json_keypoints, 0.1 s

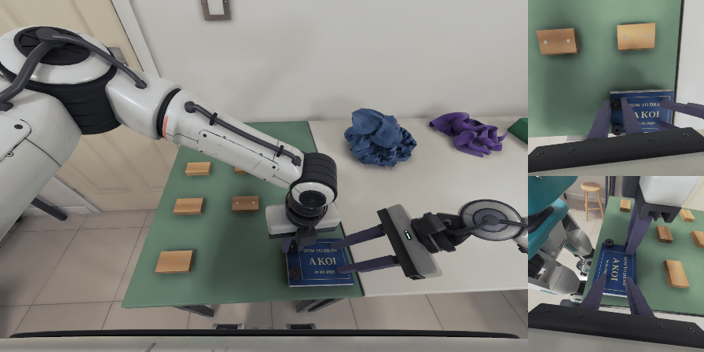R 287 -182 43, -1 68 -73, 100 2 1, 44. L 313 -69 43, 0 0 -100, 13 -99 0, 24. Base. Head 0 50. Camera 146 0 509, 64 0 -77, 0 -100 0
{"right": {"points": [287.4, -263.3, 131.6, 254.7, -182.4, 43.2, 318.3, -181.4, 43.6]}, "left": {"points": [313.3, -69.5, 163.3, 316.2, -91.1, 43.3, 310.4, -47.3, 43.4]}, "base": [0.0, 0.0, 0.000], "head": [0.001, 0.873]}

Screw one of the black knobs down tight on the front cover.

{"right": {"points": [287.0, -263.7, 128.2, 253.9, -183.7, 39.1, 317.7, -182.5, 39.3]}, "left": {"points": [313.1, -69.4, 162.5, 307.5, -85.2, 42.4, 318.9, -53.0, 42.5]}, "base": [-0.1, 0.0, 0.000]}
